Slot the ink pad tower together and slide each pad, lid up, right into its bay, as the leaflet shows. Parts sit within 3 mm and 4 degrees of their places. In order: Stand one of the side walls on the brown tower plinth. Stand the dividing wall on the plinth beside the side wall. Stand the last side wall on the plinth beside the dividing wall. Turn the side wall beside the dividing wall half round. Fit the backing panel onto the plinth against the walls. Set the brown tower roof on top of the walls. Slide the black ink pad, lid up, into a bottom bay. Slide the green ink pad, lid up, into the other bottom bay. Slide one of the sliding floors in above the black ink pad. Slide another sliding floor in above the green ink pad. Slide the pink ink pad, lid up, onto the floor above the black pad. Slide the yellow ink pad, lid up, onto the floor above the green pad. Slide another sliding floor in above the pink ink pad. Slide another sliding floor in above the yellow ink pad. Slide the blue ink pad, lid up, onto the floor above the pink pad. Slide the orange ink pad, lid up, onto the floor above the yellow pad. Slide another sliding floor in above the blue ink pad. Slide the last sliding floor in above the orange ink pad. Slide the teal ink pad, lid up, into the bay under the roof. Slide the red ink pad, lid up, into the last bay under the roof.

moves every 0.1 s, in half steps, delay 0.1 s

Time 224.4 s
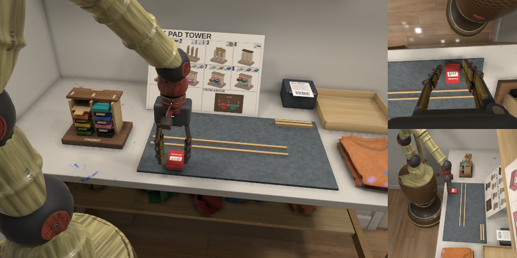C535 R487650427499600500400499510057e440512363

R498500499500500500500
R498498499
hold
R500498497
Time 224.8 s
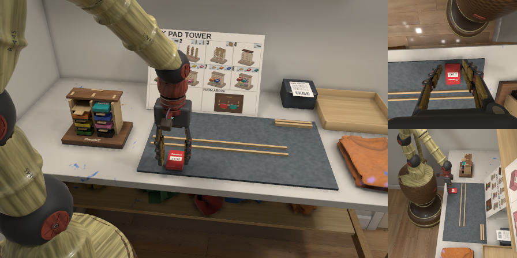C535 R487651427500600500400500510057e441512363

R500506497
R501514498
R500524500
R500526500
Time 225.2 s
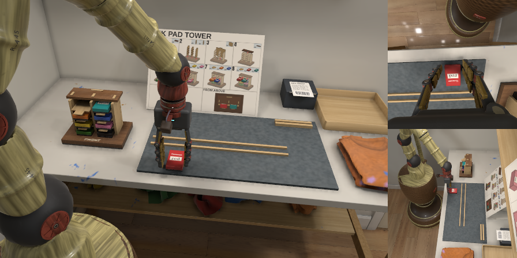C535 R487654427500600500400500510057e441513364

R500524497
R501516498500500500481
R500508497
R498504499
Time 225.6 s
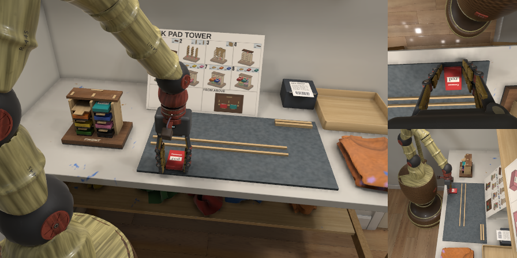C535 R487659427500600499400500510057e444514367

hold
hold
R501496498
hold
